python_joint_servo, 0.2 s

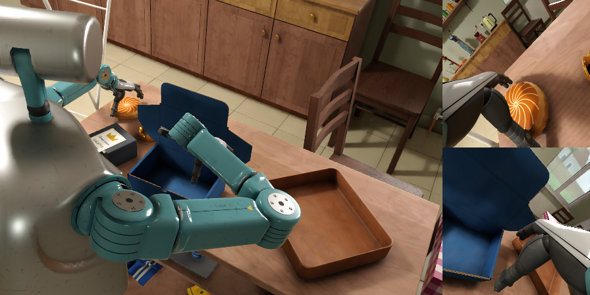R joints 79 30 -80 122 39 -97 84, 467 -74 948, 0 0 -100, 100 0 0, 96, tips 15 -12 123, 21 106 124, 4 106 125. L joints 41 35 -8 56 36 -52 -5, 609 492 782, 3 1 -100, -99 -16 -3, 96, tips 15 28 114, 21 -120 115, 4 -121 116. Torso joints 291. Base. Camera -197 -653 1778, 59 49 -65, 69 -72 9
right.servo_j([1.385, 0.517, -1.396, 2.126, 0.684, -1.691, 1.473])
right.gripper.move(0.096)
right.move_thumb(0.015, -0.012, 0.123)
right.move_index(0.021, 0.106, 0.124)
right.move_middle(0.004, 0.106, 0.125)
left.servo_j([0.715, 0.608, -0.137, 0.976, 0.634, -0.902, -0.086])
left.gripper.move(0.096)
left.move_thumb(0.015, 0.028, 0.114)
left.move_index(0.021, -0.120, 0.115)
left.move_middle(0.004, -0.121, 0.116)
torso.move(0.291)
base.move(0.000, 0.000, 0.000)

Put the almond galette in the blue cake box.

left.servo_j([0.716, 0.600, -0.139, 0.950, 0.634, -0.878, -0.098])
left.move_thumb(0.015, 0.026, 0.115)
left.move_index(0.021, -0.116, 0.119)
left.move_middle(0.004, -0.116, 0.120)
